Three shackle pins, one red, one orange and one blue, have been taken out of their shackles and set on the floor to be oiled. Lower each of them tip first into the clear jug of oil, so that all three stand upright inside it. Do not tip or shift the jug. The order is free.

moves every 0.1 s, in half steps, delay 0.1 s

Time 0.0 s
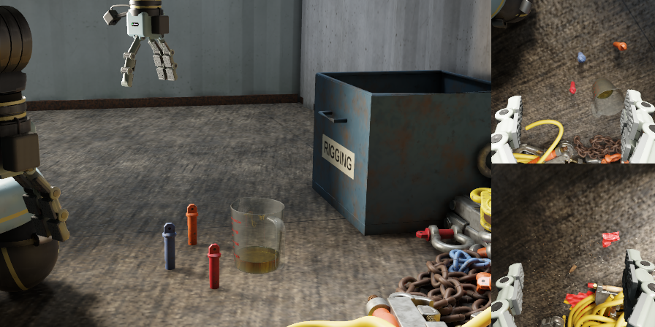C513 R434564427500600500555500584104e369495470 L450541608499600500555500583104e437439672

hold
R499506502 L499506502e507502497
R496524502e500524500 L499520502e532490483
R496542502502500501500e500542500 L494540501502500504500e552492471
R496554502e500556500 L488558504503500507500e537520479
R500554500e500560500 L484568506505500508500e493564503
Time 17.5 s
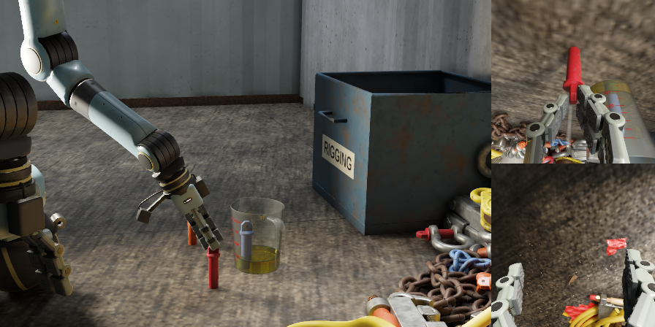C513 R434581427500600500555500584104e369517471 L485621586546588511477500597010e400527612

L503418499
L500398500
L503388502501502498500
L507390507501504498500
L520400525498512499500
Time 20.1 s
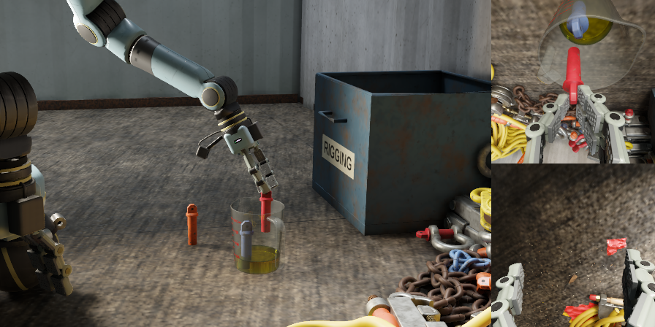C513 R434581427500600500555500584104e369517471 L513601610545588484522506597010e421512642

L496558502
L498548503
L497542501
L499532502
L499524502
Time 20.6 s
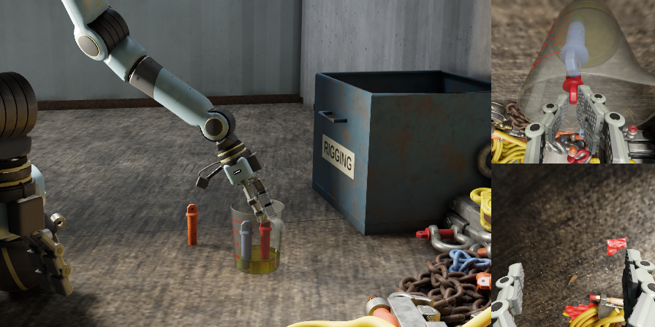C513 R434581427500600500555500584104e369517471 L512617609545588484522506597010e425518629

hold
hold
hold
hold
L500500500500500500510
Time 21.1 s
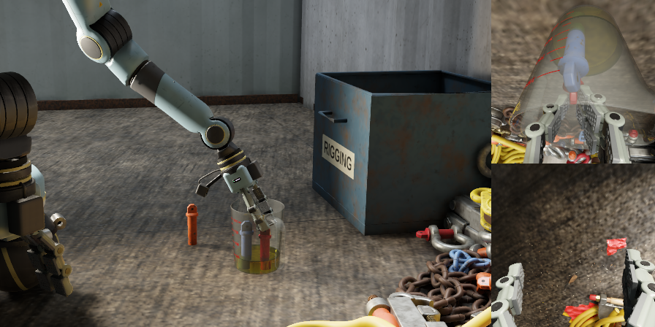C513 R434581427500600500555500584104e369517471 L512620610545588485522506597010e426518626

L500500500501500498506
hold
L499500502500500500500
L500494500
L500472500
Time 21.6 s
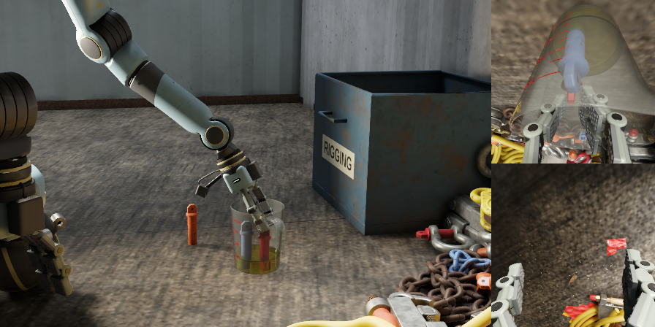C513 R434581427500600500555500584104e369517471 L512621610546588485522505597016e426519626

L500446500
L500424500
L496414502
L477422518500494500500
L453440536500488500500
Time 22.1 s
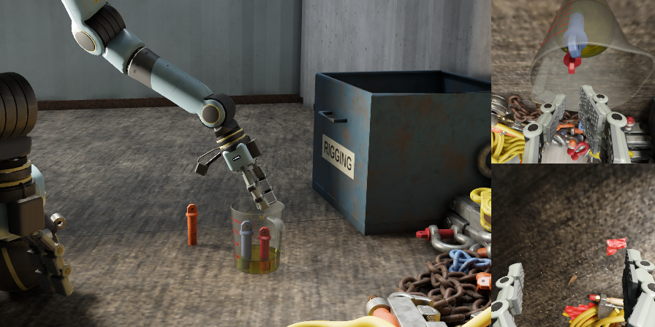C513 R434581427500600500555500584104e369517471 L512606610545588486522505597016e421514639

L431476553500484500500
L418508562500480500500
L410524566501478498500
L411524569503478499500
L411526569503478499500
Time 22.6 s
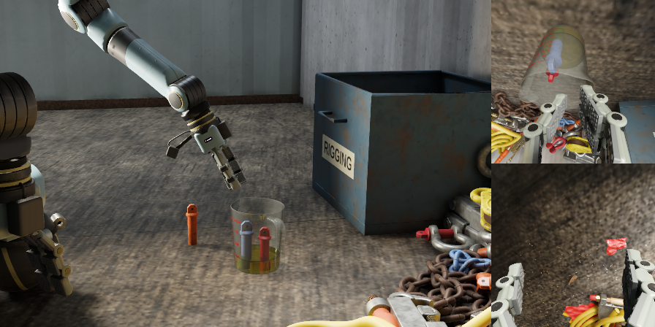C513 R434581427500600500555500584104e369517471 L494601624548588494506503600016e409504656

L411526569503478499500
L411526569502478501500
L416524565502478501500
L431520553503482499500
L449512539503488499500
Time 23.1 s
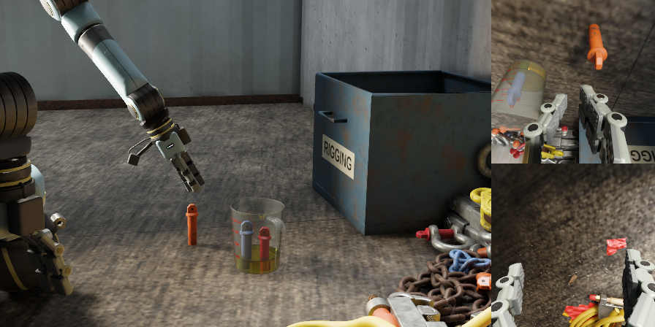C513 R434581427500600500555500584104e369517471 L470608642548588506485501599016e396498662

L473506521500494500500
hold
hold
hold
L508514503502502501510
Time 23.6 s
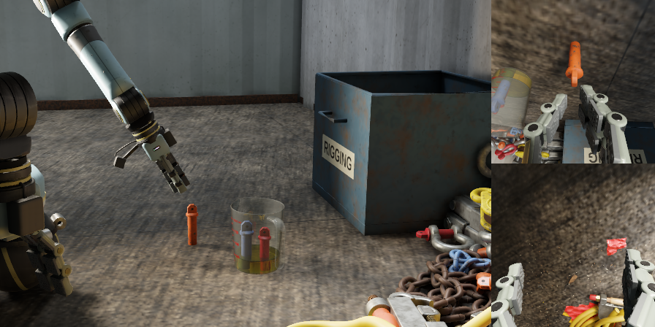C513 R434581427500600500555500584104e369517471 L463609648548587509480500598016e392496663

L517528506502504501500
L522538507500504500500
L520536506500504500500
L517532504500504500500
L515524502
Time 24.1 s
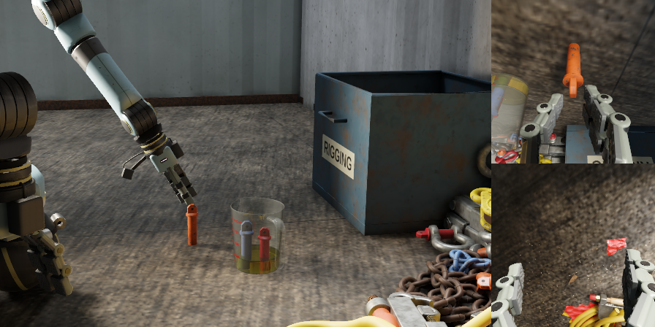C513 R434581427500600500555500584104e369517471 L468618649547588508483500599026e394503657

L508514503
hold
hold
L501498498
hold
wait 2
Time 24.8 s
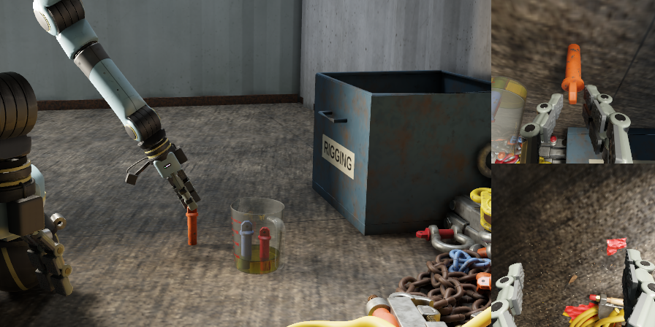C513 R434581427500600500555500584104e369517471 L470620649548588508484500599026e396506654

hold
L500498500
hold
hold
hold
L500500500500500500474
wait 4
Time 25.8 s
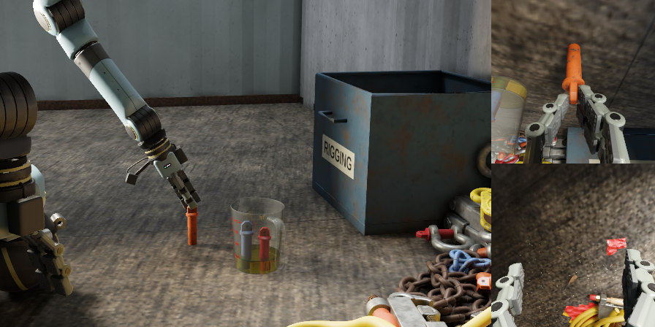C513 R434581427500600500555500584104e369517471 L470620649547588508484500599011e396506654

hold
L500486500
L500464500
L504436498500498500500
L506412494
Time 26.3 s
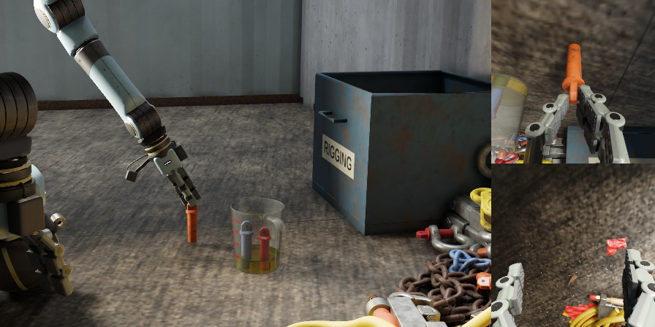C513 R434581427500600500555500584104e369517471 L470617649547588508484500599010e396503657

L512402484501492498500
L520404472501486498500
L533412459501478498500
L542424449502472497500
L550436440502468497500
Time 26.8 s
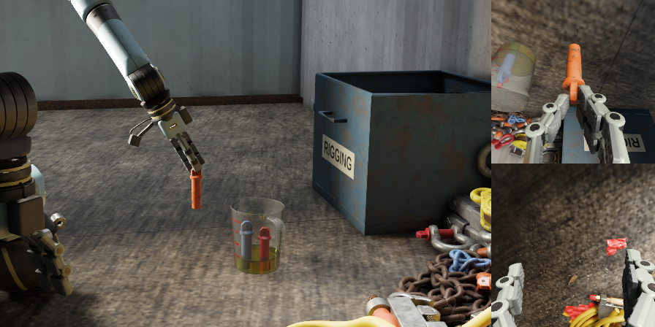C513 R434581427500600500555500584104e369517471 L474593644546588514473498596010e404486670

L557448432500466496500
L560460429502468497500
L560470424502470497500
L561478423502472497500
L561486423501476498500
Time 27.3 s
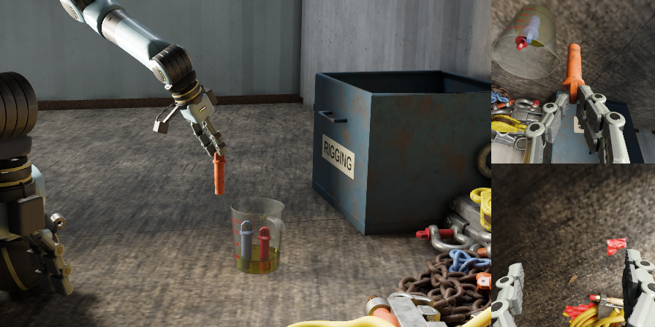C513 R434581427500600500555500584104e369517471 L488581626541586530446496584010e410501658

L553492432499482497500
L539496446499488497500
L523498467501492498500
L510498485
hold
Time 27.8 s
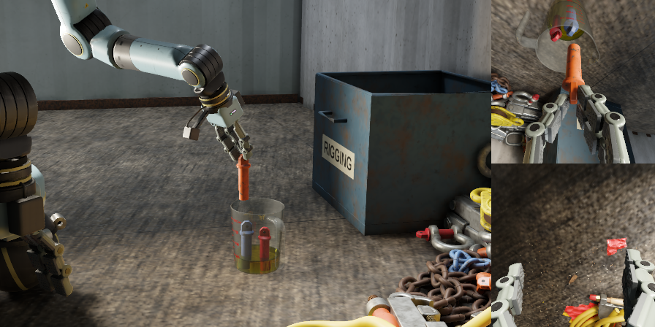C513 R434581427500600500555501584104e369517471 L501580610536586537434496575010e416518634

hold
hold
hold
L499498502
L498498503
hold
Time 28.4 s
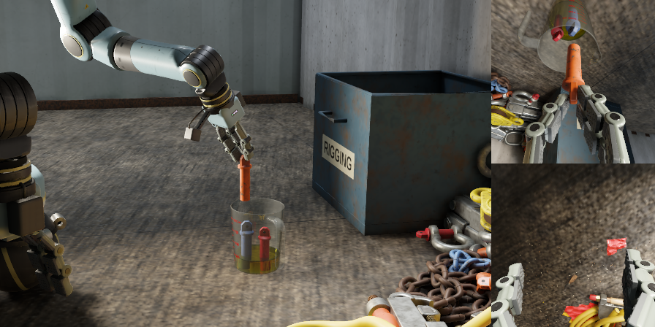C513 R434581427500600500555500584104e369517471 L501580610536586537434496575010e416518634

hold
hold
L517502514
L536510530
L546522536
L541536533
